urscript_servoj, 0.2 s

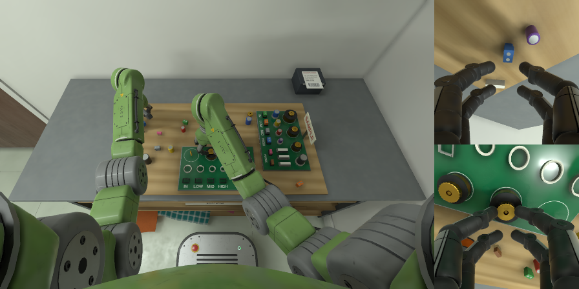R joints -31 1 41 72 123 142 44, 474 31 57, 6 2 -100, -35 93 0, 20, tips 18 -18 147, 18 18 146, -18 13 146, -18 -13 146. L joints 9 7 56 38 20 -103 -20, 628 339 62, 23 25 -94, -74 67 0, 30, tips 18 23 147, 18 -23 146, -18 -23 147, -18 23 146. Torso joints 701. Base. Head 0 60. Camera 100 1 731, 50 0 -87, 0 -100 0
servoj([-0.5342, 0.0227, 0.7094, 1.2567, 2.1548, 2.4856, 0.7637]) # right
rq_move(215) # right
set_thumb([0.018, -0.018, 0.147]) # right
set_index([0.018, 0.018, 0.146]) # right
set_middle([-0.018, 0.013, 0.146]) # right
set_ring([-0.018, -0.013, 0.146]) # right
servoj([0.1583, 0.1239, 0.9805, 0.6578, 0.3428, -1.7916, -0.3519]) # left
rq_move(194) # left
set_thumb([0.018, 0.023, 0.147]) # left
set_index([0.018, -0.023, 0.146]) # left
set_middle([-0.018, -0.023, 0.147]) # left
set_ring([-0.018, 0.023, 0.146]) # left
set_torso([0.701])
set_base([0.000, 0.000, 0.0000])
set_head([0.0015, 1.0493])

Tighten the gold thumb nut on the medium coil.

servoj([-0.5348, 0.0513, 0.6413, 1.3085, 2.0819, 2.5407, 1.1802]) # right
rq_move(247) # right
set_thumb([0.018, -0.009, 0.144]) # right
set_index([0.018, 0.008, 0.143]) # right
set_middle([-0.018, 0.006, 0.143]) # right
set_ring([-0.018, -0.006, 0.143]) # right
set_index([0.018, -0.023, 0.147]) # left
set_base([0.000, 0.000, 0.0003])
